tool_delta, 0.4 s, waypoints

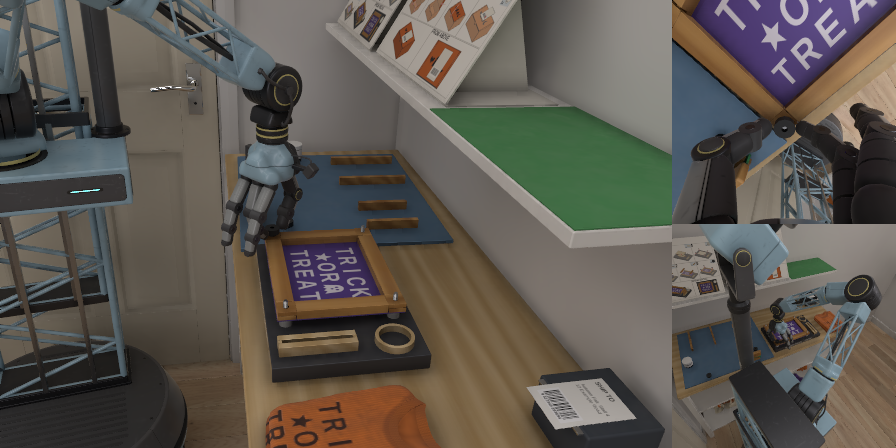R -104 533 1051, 0 100 0, -60 0 -80, 32, tips 0 -29 175, 30 95 176, 0 26 178, -30 94 176. Base. Camera 621, 2 45 89, 100 -4 0

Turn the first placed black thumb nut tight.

R500501498500500441502t500499500i500517491m500501500r500517491 B500500500
